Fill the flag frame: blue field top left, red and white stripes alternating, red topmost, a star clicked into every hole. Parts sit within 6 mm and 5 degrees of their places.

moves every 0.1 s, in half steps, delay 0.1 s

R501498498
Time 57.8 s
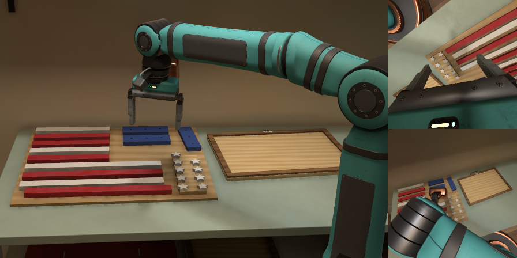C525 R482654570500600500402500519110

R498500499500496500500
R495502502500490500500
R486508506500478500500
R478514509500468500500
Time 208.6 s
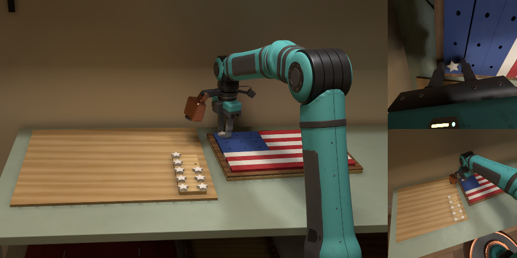C525 R536702662500600500547500412038

R490438466
R481426441
R469430410500502500500
R461442391
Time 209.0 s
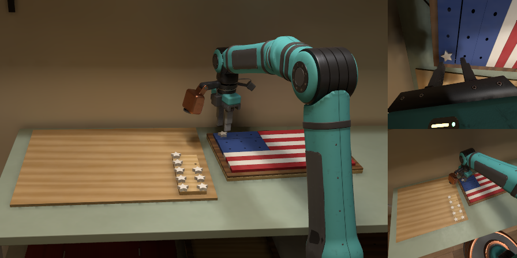C525 R534692655500600500547500412038

R457464377500504500500
R455480372500504500500
R454492369499506502500
R454500371499506502500
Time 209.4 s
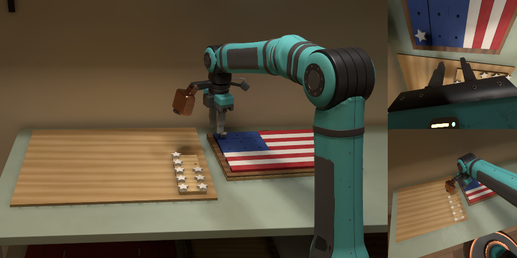C525 R526687634501600501545500411038

R454510371
R456520374499504502500
R461536388
R468548409
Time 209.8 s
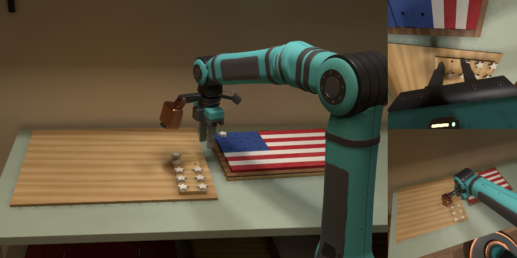C525 R518689612500600501542501409038

R480552443
R491546469
R497528487
hold
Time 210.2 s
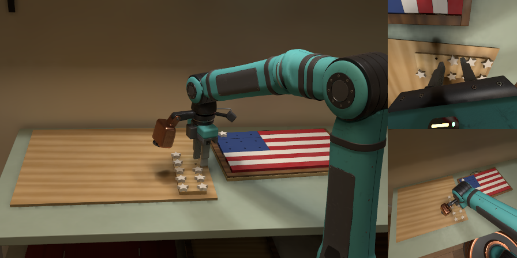C525 R514698602500600500542501409038

hold
hold
R503508499
R503518499
R503526499
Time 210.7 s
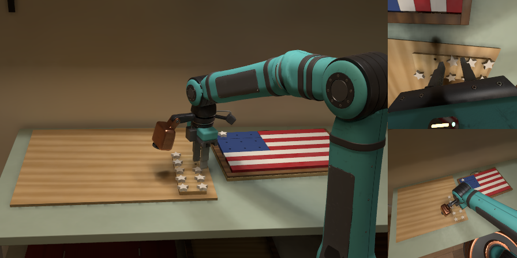C525 R514699602500600500542500409038

R501524498
R501516498
hold
hold
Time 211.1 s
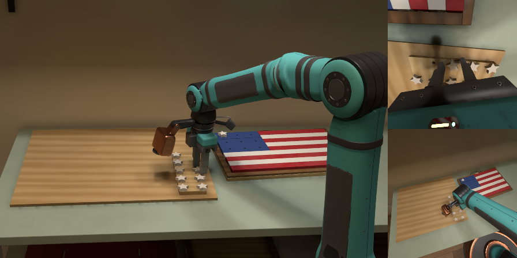C525 R514704602500600500542500409038

R501498498500500500491
hold
hold
hold
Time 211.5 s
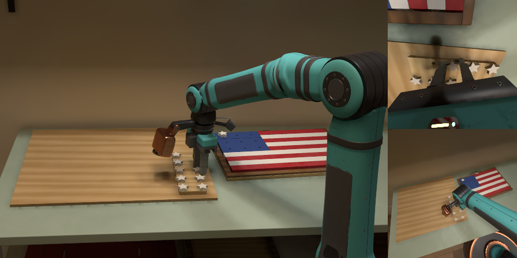C525 R514704602500600500542500409032

hold
R502498496500500500496
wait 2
R501482498
R503466499
R504450505
R510446512
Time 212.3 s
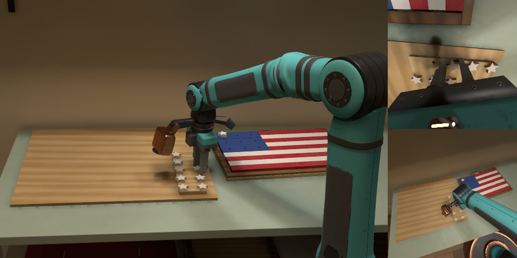C525 R514702602500600500542500409031

R519440532
R533438555
R547444580500498500500
R557456596
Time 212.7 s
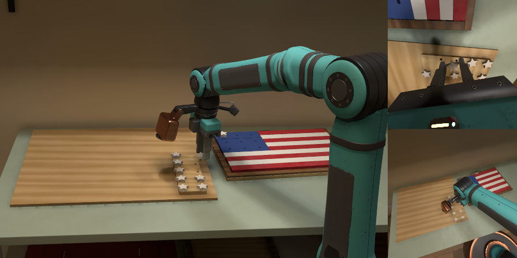C525 R517692607499600500542500409031

R561472605501496498500
R564484609
R563494610501496498500
R563496610
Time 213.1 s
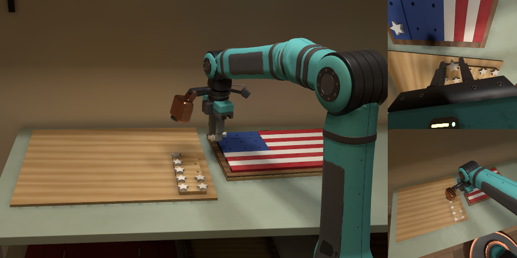C525 R527686625500600499544500410031

R564500609502496501500
R562504608503496499500
R563512606503496499500
R559522604
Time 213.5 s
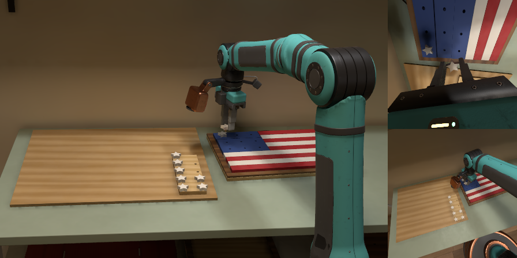C525 R538687644499600500546500411031

R551534589
R540544567
R525544540
R513538518
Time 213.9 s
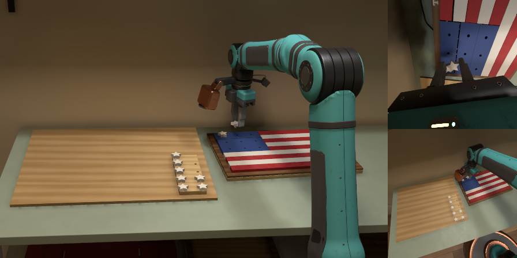C525 R547693661500600500547500411031

R506522505
hold
hold
R501498498500500500490
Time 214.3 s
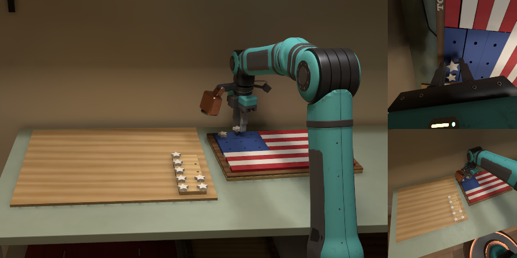C525 R548698664500600500547500412031

hold
hold
hold
R501500498
R501504498
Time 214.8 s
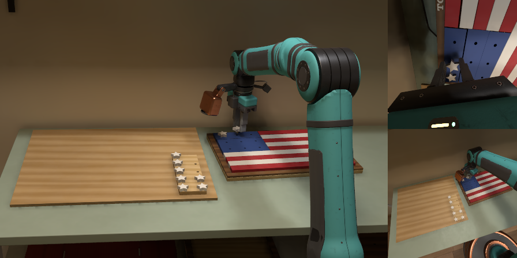C525 R548698664500600500547500412031

R501508498500498500500
R501510498
R501512498
R501512498
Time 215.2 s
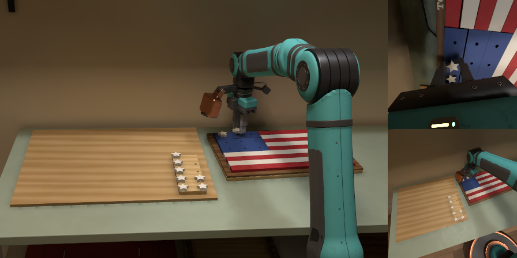C525 R548700664500600500547500412031

R501510498
R501510498
R501510498
R501510498
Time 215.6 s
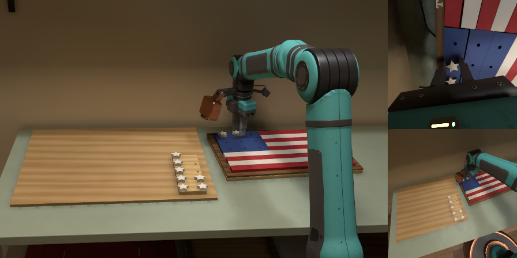C525 R548702664500600500547500412031

R501514498
R501496498
hold
R501496498
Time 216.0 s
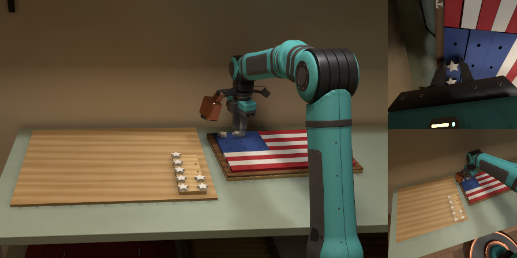C525 R548702664500600500547500412031

hold
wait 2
R501496498499500502510
R502496496499500502507
hold
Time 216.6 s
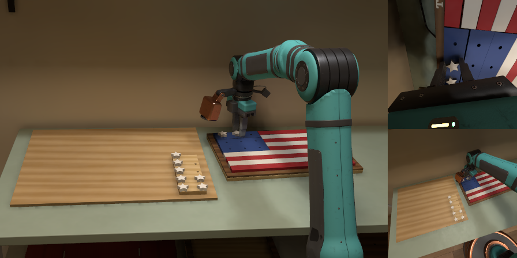C525 R548702664500600500547500412040

hold
hold
hold
R500482496
R497464489
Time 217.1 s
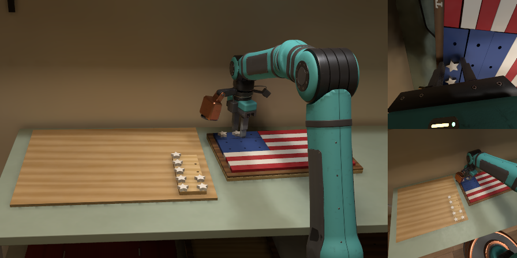C525 R548702664500600500547500412038

R489442472
R481430450
R467430423
R458440402500502500500
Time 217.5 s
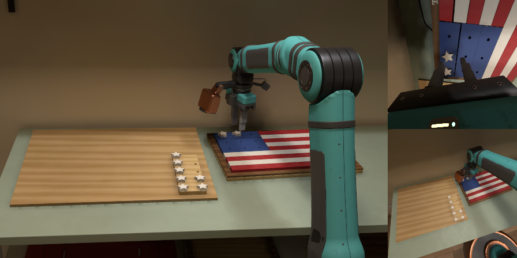C525 R546693658500600500547500412038

R451460390
R452478383500504500500
R450488382500504500500
R449494380500504500500
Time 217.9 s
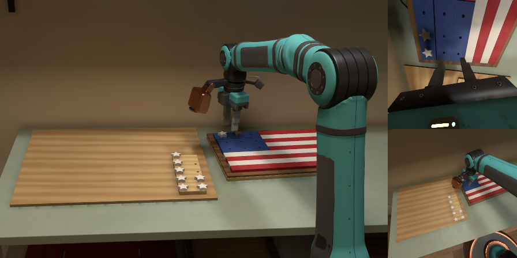C525 R537687639500600500546500411038

R449496380500504500500
R449498380499504502500
R449500380499504502500
R448504382499504502500
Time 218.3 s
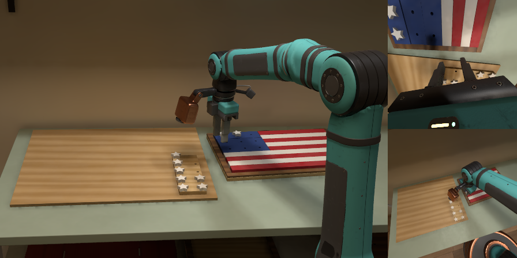C525 R528686619500600501544501410038

R448512382
R450524387
R458538402499502502500
R467548423
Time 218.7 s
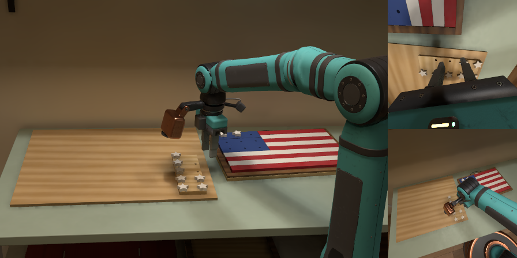C525 R519690598500600501542501409038

R481550450
R491542473
R497524489
hold
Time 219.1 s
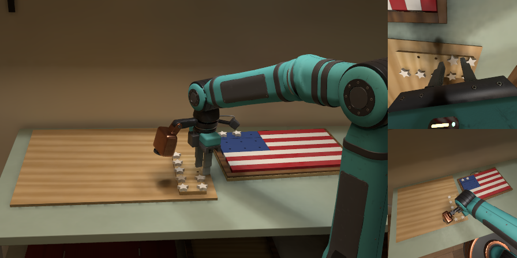C525 R515698590500600500542500409038

R501500498500500500500
hold
hold
R501508498
R501518498
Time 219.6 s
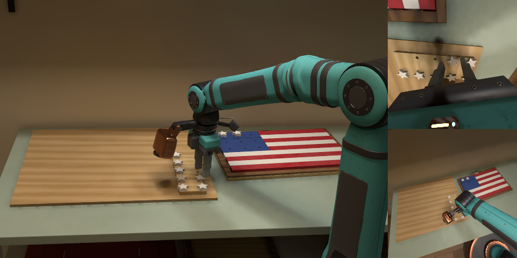C525 R515699590500600500542500409038

R501526498
R501526498
hold
R503508499
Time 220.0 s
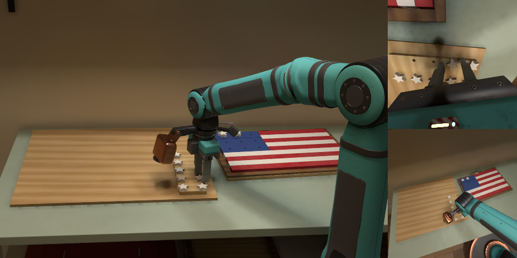C525 R515704590500600500542500409038

hold
R501498498500500500491
hold
hold
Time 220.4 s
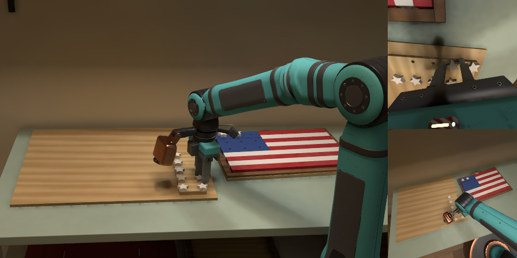C525 R515704590500600500542500409032

hold
R503498499500500500496
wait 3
R501480498
R501462498
R505448503
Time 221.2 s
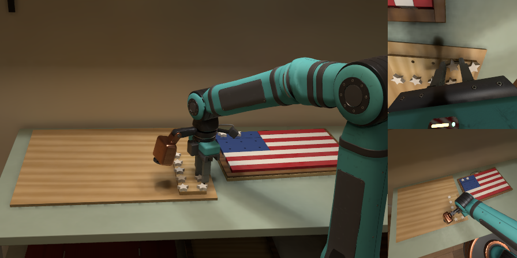C525 R515704590500600500542500409031

R512444513
R526438538
R539434565
R554444588
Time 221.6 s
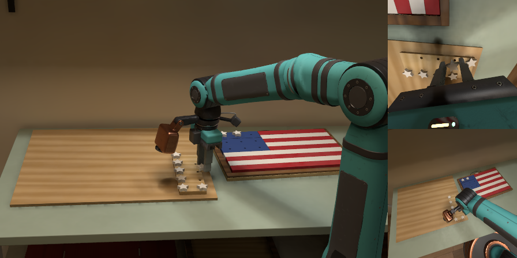C525 R517695593500600500542500409031

R563460602500498500500
R568478609
R571488612501496498500
R570494614
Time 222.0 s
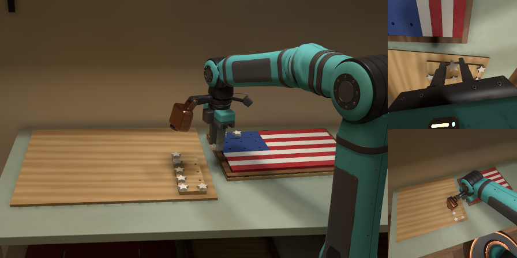C525 R527687610499600499542500409031

R570496614
R570498614503498499500
R571500612503496499500
R571500612
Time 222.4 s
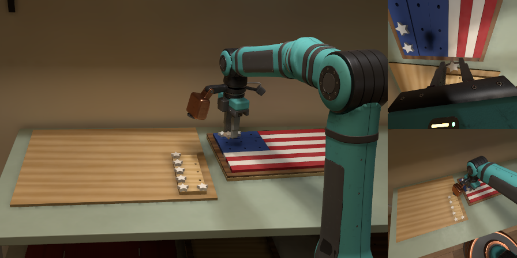C525 R539686630500600499544500410031

R571502612501496498500
R569510611
R566522608
R557536594502498501500
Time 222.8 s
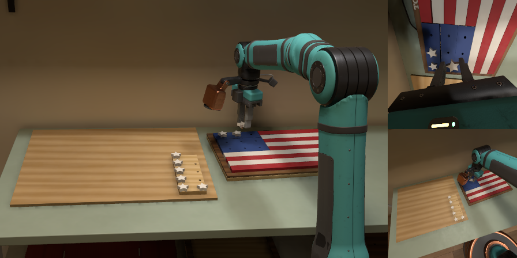C525 R550687648500600500546500411031

R547546575
R530548547
R516540522501500498500
R506524505
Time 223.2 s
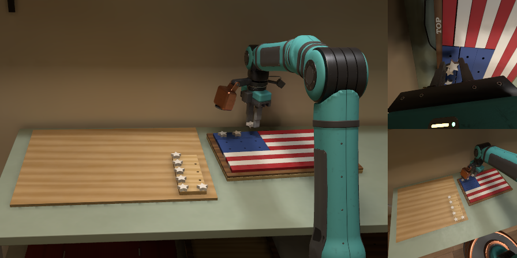C525 R560695665499600500547500412031

hold
hold
R501498498500500500490
hold
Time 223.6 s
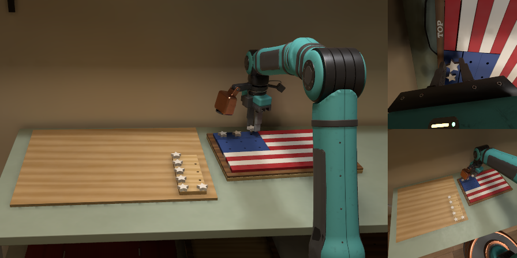C525 R561698666500600500546500411031

hold
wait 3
R501500498
R501504498
R501508498
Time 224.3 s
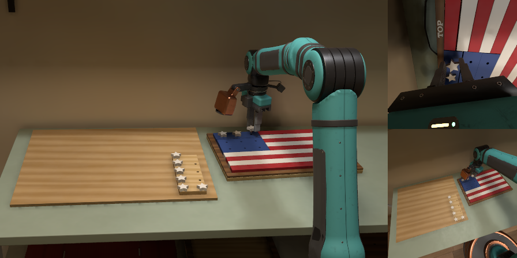C525 R560698666500600500546500411031

R501510498
R501512498
R501512498
R501512498
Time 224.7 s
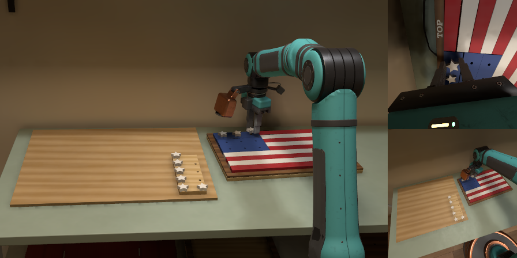C525 R560700666500600500546500411031

R501516498500498500500
R501498498500500500500
hold
hold
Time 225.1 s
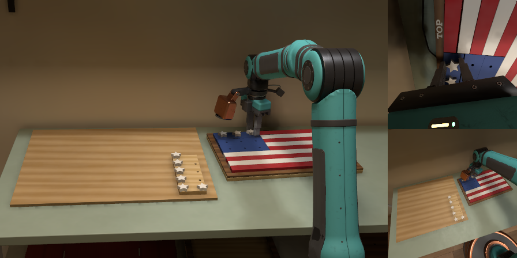C525 R560702666500600500547500412031

R502492496
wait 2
R501492498
R501488498
R501488498
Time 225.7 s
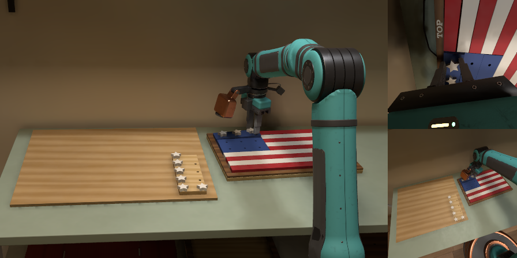C525 R560700666500600500546500411031

hold
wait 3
R501498498
R499502497501500498500
R499504497502500496500
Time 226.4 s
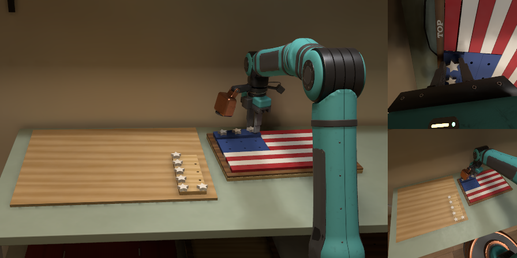C525 R560699666500600500546500411031

R497506496503500495500
R497508496505500496500
R496508495505500496500
R496506495
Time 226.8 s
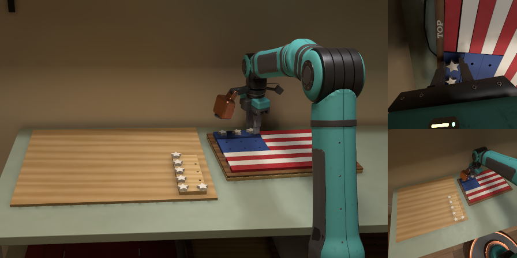C525 R560701666504600502546500411031

R495502497501500498500
R499496497499500502500
hold
R499494497
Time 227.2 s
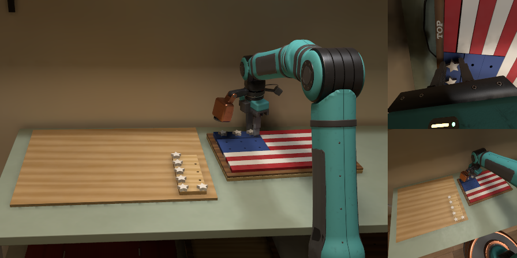C525 R560702666506600503546500411031

hold
hold
hold
R501498498500500500500
hold
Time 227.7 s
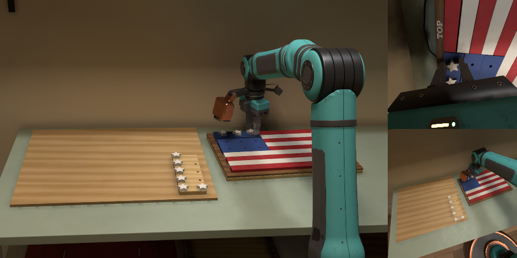C525 R560701666505600503546500411031

hold
R501496498
hold
R501496498500500500510
R501496498500500500507
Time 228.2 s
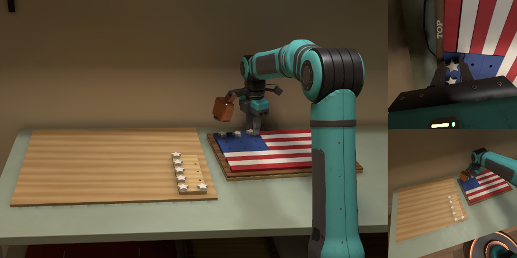C525 R560702666506600503546500411031

hold
hold
hold
R499488497
R497478496501500503500
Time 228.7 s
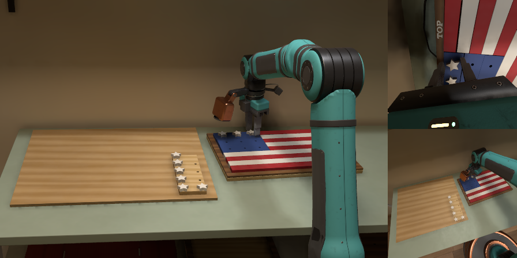C525 R560701666506600503546500411038

R496468495500500504500
R496464495498500504500
R494472495497500505500
R492482494496500507500
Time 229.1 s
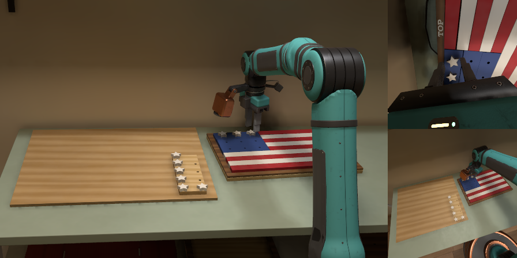C525 R560697666504600502546500411038

R492492494496500507500
hold
hold
R501496498500500500462
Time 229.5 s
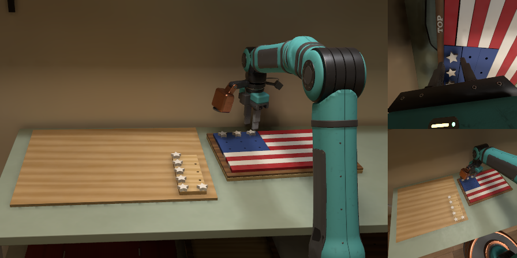C525 R558696665500600500546500411038

hold
hold
hold
hold
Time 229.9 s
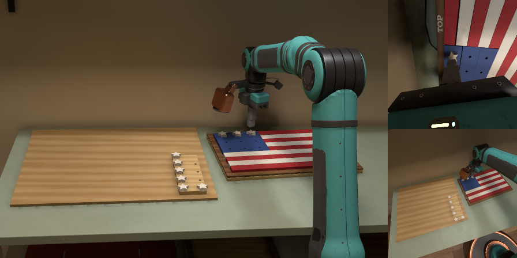C525 R558695665500600500546500411000

hold
R501498498
R501504498
R501508498
R501510498
R501510498
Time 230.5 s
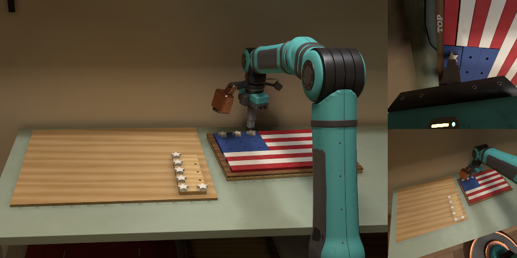C525 R558697665501600500546500411000

R502510496
R502512496
R501512498
R501512498
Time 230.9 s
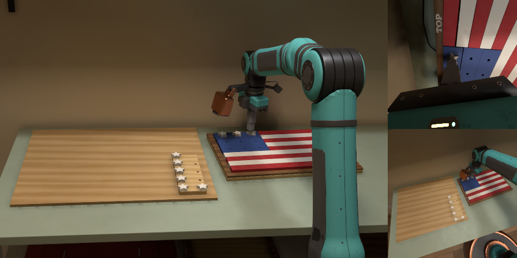C525 R558699665501600500546500411000

R501510498
R501510498
R501510498
R503514499
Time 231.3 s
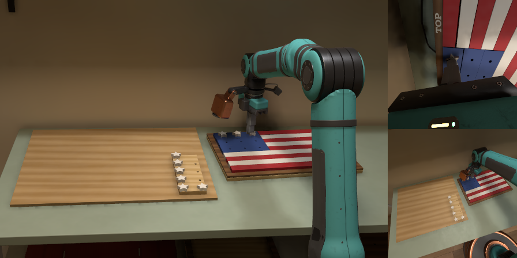C525 R558701665501600500546500411000

R503518499
R503520499
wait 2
R501516498
R501506498500500500538
R501478498
